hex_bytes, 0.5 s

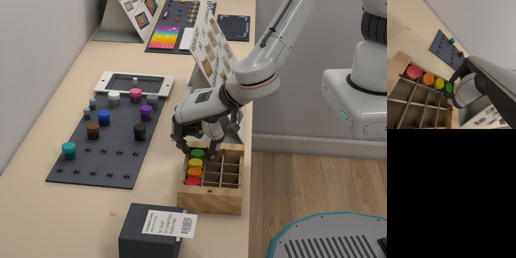R 30 801 1334, 6 96 29, -93 -5 35, 21, tips 22 37 177, 22 97 178, 10 62 96, -14 59 85, -31 57 77. Base. Camera 859, 1 49 87, 100 -2 0

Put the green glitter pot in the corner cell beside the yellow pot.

7D681177D800800800D3880080080080180C7FF80180080E8017FF80E80A7FF80E800800800
